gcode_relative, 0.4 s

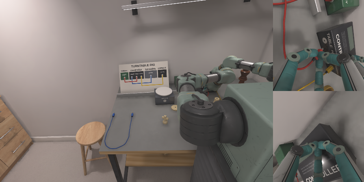R 798 -157 85, 59 16 -79, -77 -20 -61, 0, tips 0 -6 147, 5 2 146, -5 2 146. L 655 -67 73, 63 14 -76, 73 23 65, 3, tips 0 5 142, 11 -3 145, -11 -5 144. Base. Camera -232 342 629, 85 11 -51, 6 -99 -10

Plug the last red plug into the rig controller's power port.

T1 G91 G1 X0.0 Y0.0 Z0.0 A0.0 B0.0 C0.0 S32.7
T2 G91 G1 X17.6 Y-19.1 Z-16.5 A0.6 B-2.3 C-7.9 S15.4
